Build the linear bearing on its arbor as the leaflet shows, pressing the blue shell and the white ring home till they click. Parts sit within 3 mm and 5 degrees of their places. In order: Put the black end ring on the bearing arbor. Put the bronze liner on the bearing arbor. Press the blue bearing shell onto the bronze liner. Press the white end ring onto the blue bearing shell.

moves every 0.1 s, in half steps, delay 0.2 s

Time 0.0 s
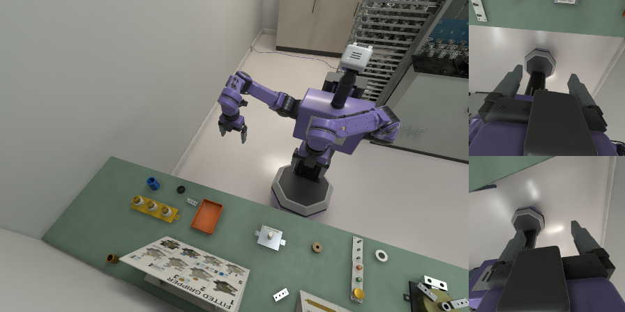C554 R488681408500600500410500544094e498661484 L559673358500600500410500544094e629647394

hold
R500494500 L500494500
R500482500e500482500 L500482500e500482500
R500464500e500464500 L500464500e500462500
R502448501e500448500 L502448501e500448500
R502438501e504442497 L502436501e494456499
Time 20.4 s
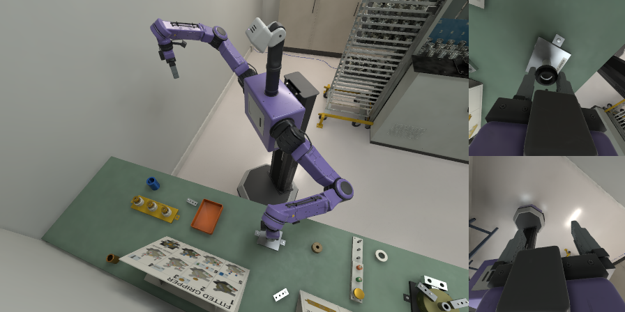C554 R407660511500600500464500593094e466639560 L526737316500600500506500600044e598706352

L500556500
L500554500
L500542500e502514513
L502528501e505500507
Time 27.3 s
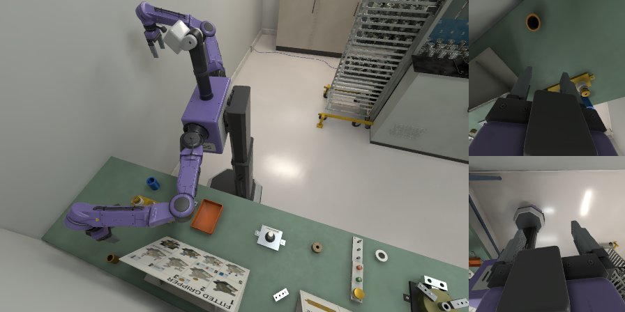C554 R373660567500600500517500599094e448639579 L359720309500600500443500582058e439683325

L465534440499458502500
L463536439499460502500
L469540449499468502500
L477538460497476501500
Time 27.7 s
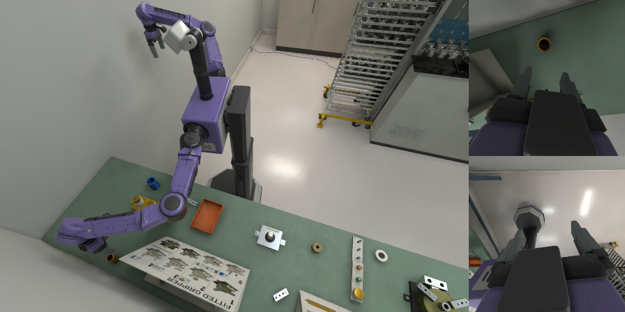C554 R373660567500600500517500599094e448639579 L352726299500600501424499565058e431681326

L487526477
L494512490
hold
hold
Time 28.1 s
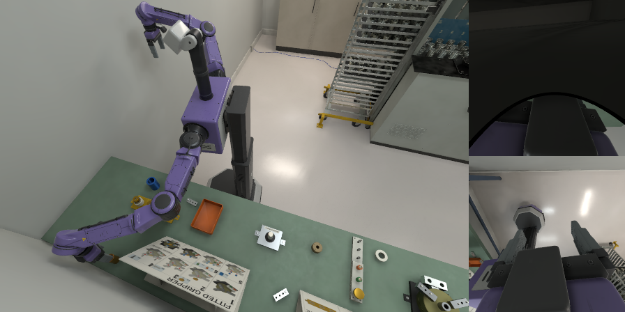C554 R373660567500600500517500599094e448639579 L349732293500600500417500556058e426680326

hold
L500520496
L500544491
L500566488
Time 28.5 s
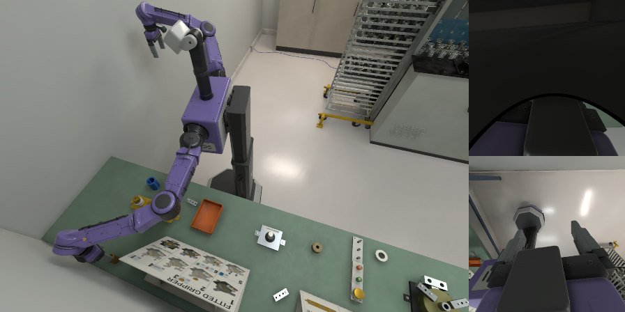C554 R373660567500600500517500599094e448639579 L349732293500600500417500557058e426680326

L499574490
L498564495
L501546498
L500522500
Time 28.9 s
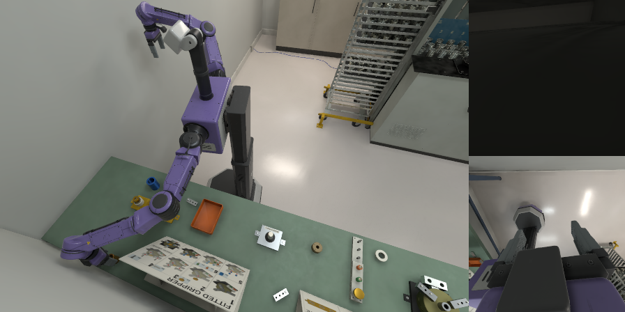C554 R373660567500600500517500599094e448639579 L349745291500600500417500556058e424680327

L502508501
hold
L500500500500500500460
L500500500500500500460
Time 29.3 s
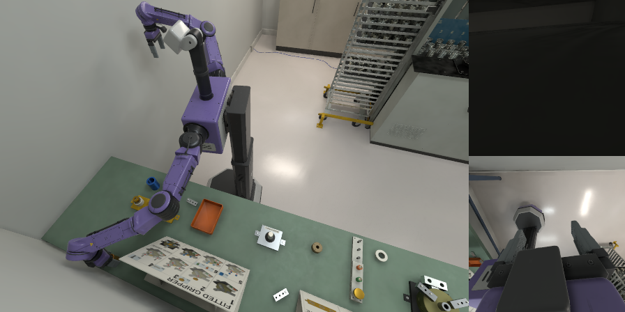C554 R373660567500600500517500599094e448639579 L349748292500600500418500557058e424681327

L500500500500500500460
L500500500502500501490
L500500500500500500490
L500500500500500500490
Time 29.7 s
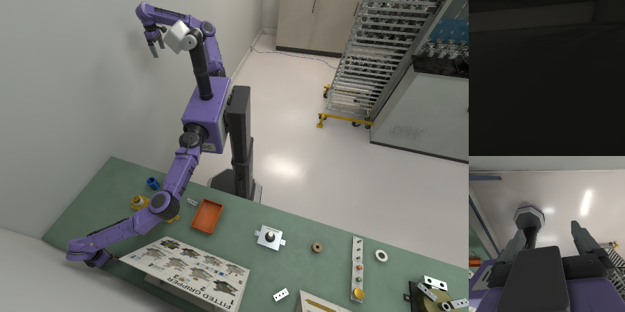C554 R373660567500600500517500599094e448639579 L349748291500600500417500557034e424681327

hold
hold
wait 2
L500476500
L502450501
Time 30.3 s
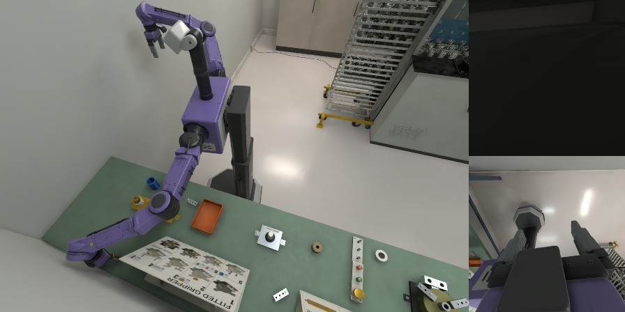C554 R373660567500600500517500599094e448639579 L349748291500600500417500557034e424681327

L505414507
L512390516
L528382532
L545390547
